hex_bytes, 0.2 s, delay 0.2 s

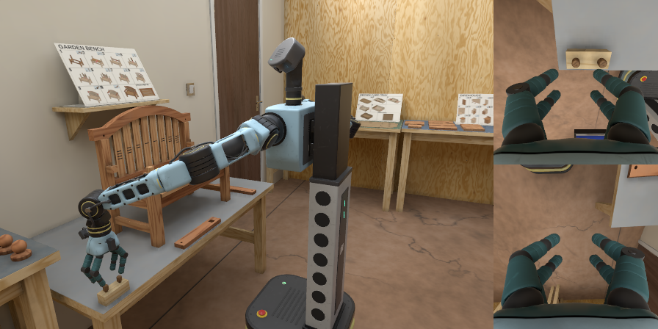R 273 350 1712, 0 100 0, -86 0 51, 44, tips 19 -30 131, 19 30 131, -19 30 131, -19 -30 131. L -423 546 794, 0 100 0, 47 0 88, 48, tips 19 32 131, 19 -32 131, -19 -32 131, -19 32 131. Base. Camera 648, -1 27 96, 100 3 0

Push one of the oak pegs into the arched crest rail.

8008008008008008009AF80080080080080080080080080080080080080680A8CE800800800A928007E680080081A80080081A8008007DC800800800800
